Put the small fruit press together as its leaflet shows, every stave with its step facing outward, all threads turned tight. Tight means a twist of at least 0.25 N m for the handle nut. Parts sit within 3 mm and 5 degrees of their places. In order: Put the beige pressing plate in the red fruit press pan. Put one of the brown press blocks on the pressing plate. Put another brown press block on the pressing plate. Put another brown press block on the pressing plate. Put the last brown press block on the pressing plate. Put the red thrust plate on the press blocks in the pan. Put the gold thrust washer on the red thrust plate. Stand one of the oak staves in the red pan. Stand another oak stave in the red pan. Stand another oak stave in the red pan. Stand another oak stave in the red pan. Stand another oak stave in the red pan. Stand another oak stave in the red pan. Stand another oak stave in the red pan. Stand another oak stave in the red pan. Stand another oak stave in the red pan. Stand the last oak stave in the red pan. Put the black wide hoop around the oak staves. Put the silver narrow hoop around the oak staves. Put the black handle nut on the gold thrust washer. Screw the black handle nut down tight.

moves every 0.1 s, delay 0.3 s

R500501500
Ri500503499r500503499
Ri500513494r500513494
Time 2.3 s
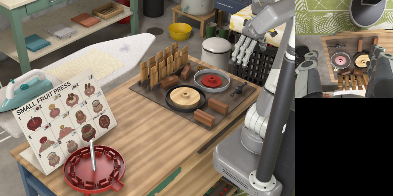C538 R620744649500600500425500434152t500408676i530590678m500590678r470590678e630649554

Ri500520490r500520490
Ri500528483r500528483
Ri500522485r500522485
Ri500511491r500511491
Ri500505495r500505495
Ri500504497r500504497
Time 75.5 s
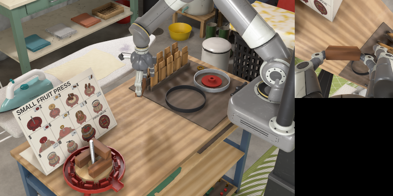C538 R494767622500600500520500598095t500437676i530595676m500555678r470595676e555631582

R472493447500485500500
R472493447499485500500
R472493448500484500500
R472492448500484500500
R472492447500485500500
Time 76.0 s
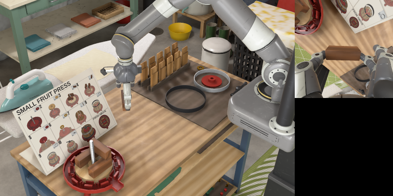C538 R476762590500600500487500599095t500437676i530595676m500555678r470595676e550631570

R472493447499485501500
R472493448499485501500
R472492448500485500500
R472492447500484500500
R473494449500485501500
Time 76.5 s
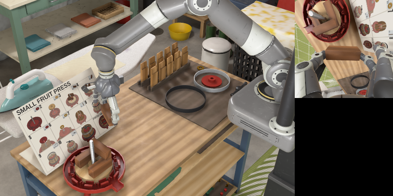C538 R460757561500600500458500591095t500437676i530595676m500555678r470595676e544636559

R475496452500486501500
R479504460500488500500
R483515470500491500500
R489529482499495501500
R495539491499497501500e490523499
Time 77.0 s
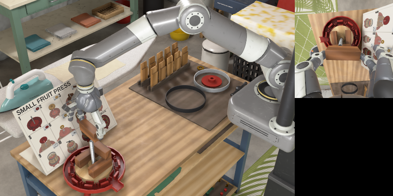C538 R444753533500600500434500575095t500437676i530595676m500555678r470595676e535648546

R499540497e490521502
R500535500
R500525501
R501515501
R500506501
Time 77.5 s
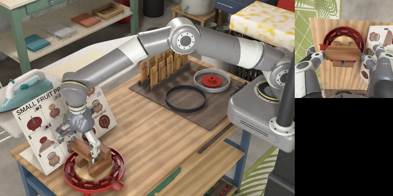C538 R439769523501600500426501568095t500437676i530595676m500555678r470595676e528663542

R500502500
hold
hold
hold
R501503502500500501500
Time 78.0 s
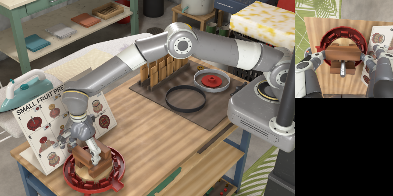C538 R439777523500600500427500568095t500437676i530595676m500555678r470595676e526666542

R501506503
R501509504499501502500
R502511503
R502510502
R500508500500500501500
hold
